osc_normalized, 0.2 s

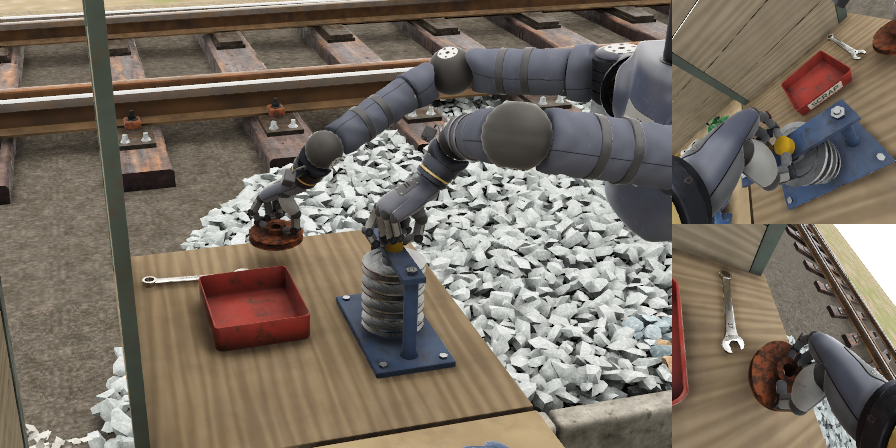R 712 -313 61, 0 0 -100, 84 -55 0, 20, tips 16 25 107, 16 75 108, 6 45 62, -10 43 56, -22 42 51. L 510 -10 170, -1 0 -100, -98 -18 1, 12, tips 18 -30 107, 17 -69 108, 6 -45 63, -10 -43 56, -22 -42 51. Base. Camera 714 1506 929, -6 -90 -42, -100 7 -1

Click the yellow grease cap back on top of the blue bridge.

[0.012, 0.161, 0.036, 0.010, -0.008, 0.144, 0.90, 0.000, 0.000, 0.000, 0.000, 0.000, 0.000, 0.000, 0.000, 0.000, 0.000, 0.000, 0.000, 0.000, 0.000, 0.000, -0.002, 0.000, 0.002, 0.000, 0.000, 0.000, 0.74, -0.007, 0.109, 0.051, -0.025, -0.141, 0.058, 0.000, 0.000, 0.000, 0.000, 0.000, 0.000, 0.000, 0.000, 0.000, 0.000, 0.000, 0.000]
